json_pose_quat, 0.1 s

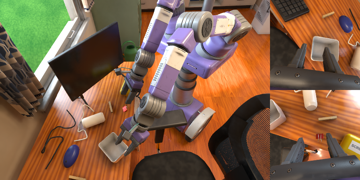R 545 -9 111, 49 -11 -87, -33 -94 -6, 58. L 713 180 120, 58 -12 -80, -1 -99 14, 45. Camera 805 412 742, -39 -51 -76, -75 66 -6
{"right": {"position": [0.545, -0.009, 0.111], "rotation": [0.014, 0.951, -0.171, 0.258], "gripper": 0.058}, "left": {"position": [0.713, 0.180, 0.120], "rotation": [0.068, 0.950, 0.019, 0.305], "gripper": 0.045}}

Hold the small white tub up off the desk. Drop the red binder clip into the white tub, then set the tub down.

{"right": {"position": [0.548, -0.010, 0.090], "rotation": [0.051, 0.944, -0.206, 0.251]}, "left": {"position": [0.718, 0.179, 0.110], "rotation": [0.058, 0.953, 0.035, 0.294]}}
